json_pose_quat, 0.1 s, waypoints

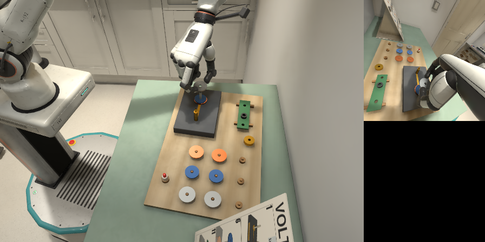R 657 140 103, 18 -10 -98, -39 -92 2, 19, tips 24 39 154, 24 96 157, 9 63 96, -14 59 85, -30 58 77. Camera 829 -446 670, -25 59 -77, 94 33 -5
{"arm": {"position": [0.657, 0.140, 0.103], "rotation": [0.032, 0.974, -0.199, 0.100], "gripper": 0.019, "thumb": [0.024, 0.039, 0.154], "index": [0.024, 0.096, 0.157], "middle": [0.009, 0.063, 0.096], "ring": [-0.014, 0.059, 0.085], "little": [-0.030, 0.058, 0.077]}}

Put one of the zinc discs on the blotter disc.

{"arm": {"position": [0.658, 0.140, 0.087], "rotation": [0.033, 0.974, -0.199, 0.101], "gripper": 0.017, "thumb": [0.024, 0.041, 0.154], "index": [0.024, 0.093, 0.155], "ring": [-0.014, 0.058, 0.086], "little": [-0.030, 0.058, 0.076]}}
